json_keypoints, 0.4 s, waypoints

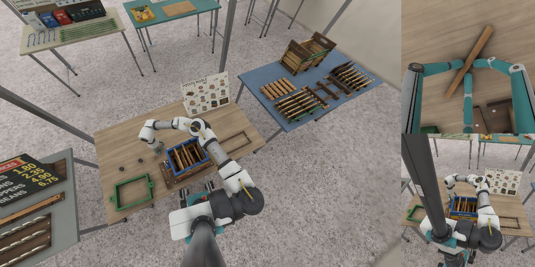R 527 216 12, 0 0 -100, -58 -81 -1, 21, tips 0 -17 199, 15 9 199, -15 9 199. Base. Camera 97 -18 1053, 42 -11 -90, -26 -97 0
{"arm": {"points": [526.4, 215.6, 131.6, 538.7, 232.8, 11.7, 514.8, 199.3, 11.5], "thumb": [0.0, -16.8, 199.3], "index": [14.9, 8.6, 199.2], "middle": [-14.7, 8.5, 199.2]}, "base": [0.0, 0.0, 0.000]}

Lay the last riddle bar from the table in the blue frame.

{"arm": {"points": [526.2, 215.8, 130.5, 536.1, 230.0, 10.6, 516.8, 202.8, 10.4], "thumb": [0.0, -15.6, 199.3], "index": [9.3, 5.5, 199.3], "middle": [-10.7, 6.5, 199.2]}, "base": [-0.2, 0.0, -0.001]}
